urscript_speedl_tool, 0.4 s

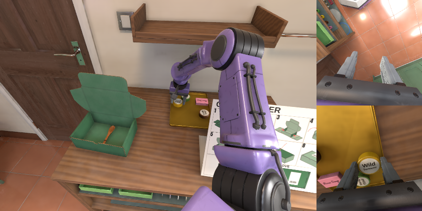R 110 558 642, 3 98 18, -98 -1 21, 54. L -481 408 15, 0 100 0, -72 0 -69, 56. Base. Head -44 43. Camera 607, 0 68 73, 100 0 0

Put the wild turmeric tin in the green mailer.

speedl(in_tool([0.200, 0.002, -0.091, 0.00, 0.00, 0.00]), a=5) # right
rq_move(137) # right
speedl(in_tool([0.000, 0.000, 0.000, 0.00, 0.00, 0.00]), a=5) # left
rq_move(104) # left
set_base([0.000, 0.000, 0.000])
set_head([0.00, 0.00])
